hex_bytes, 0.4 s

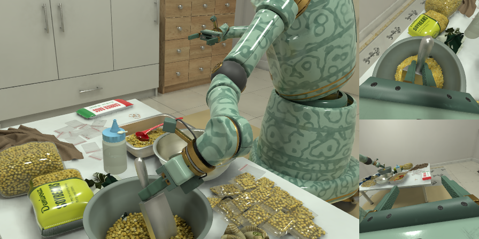R 109 316 1724, -67 7 -73, -74 -2 68, 110. L -50 423 584, -71 69 11, 41 28 87, 17. Camera 559, 1 40 92, 100 -3 0

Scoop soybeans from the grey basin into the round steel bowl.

8008007FE7FF80080000086C8529637D64A88F6FFF
